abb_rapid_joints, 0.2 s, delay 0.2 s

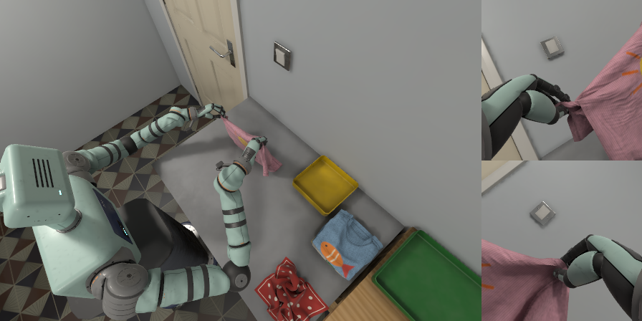R joints 56 40 -31 108 23 -65 70, 649 -113 280, 72 17 -67, 66 13 74, 0, tips 11 38 102, 14 48 105, 3 45 103. L joints 38 34 -14 95 49 -35 30, 659 167 178, 56 -50 -66, -73 7 -68, 0, tips 12 -43 101, 22 -44 104, 3 -47 105. Torso joints 223. Base. Camera 371 -455 983, 22 43 -88, 77 -63 -11
T_ROB_R: MoveAbsJ [56.1,39.9,-30.7,108.0,22.5,-65.4,69.6], vmax, fine, tool0;
T_ROB_R: g_MoveTo 0.0;
T_ROB_R: Set_thumb [11.4,37.7,101.9];
T_ROB_R: Set_index [14.2,48.1,105.0];
T_ROB_R: Set_middle [2.9,44.7,103.4];
T_ROB_L: MoveAbsJ [38.4,34.2,-13.6,95.2,49.3,-34.9,29.8], vmax, fine, tool0;
T_ROB_L: g_MoveTo 0.0;
T_ROB_L: Set_thumb [11.5,-43.0,100.8];
T_ROB_L: Set_index [22.1,-44.1,104.5];
T_ROB_L: Set_middle [2.5,-46.8,104.6];
Set_torso [222.7];
Set_base [0.0,0.0,0.0];

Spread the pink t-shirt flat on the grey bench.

T_ROB_R: MoveAbsJ [49.6,40.4,-31.1,118.5,25.6,-76.0,73.5], vmax, fine, tool0;
T_ROB_R: Set_thumb [16.2,57.6,91.4];
T_ROB_R: Set_index [16.9,30.0,97.0];
T_ROB_R: Set_middle [4.4,39.4,101.1];
T_ROB_L: MoveAbsJ [31.3,32.6,-12.3,103.4,45.2,-42.7,35.7], vmax, fine, tool0;
T_ROB_L: Set_thumb [16.1,-59.5,91.6];
T_ROB_L: Set_index [16.2,-30.5,97.4];
T_ROB_L: Set_middle [3.6,-38.9,100.6];
